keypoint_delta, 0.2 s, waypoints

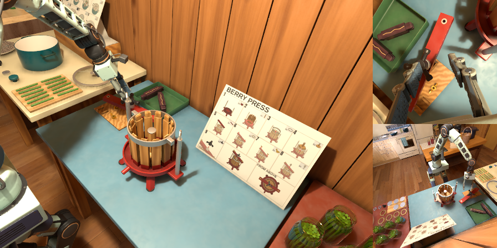R -206 601 856, 37 91 17, 18 11 -98, 56. Base. Camera 787, 5 66 75, 100 -7 0

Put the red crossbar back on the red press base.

R533499511470506503440518503
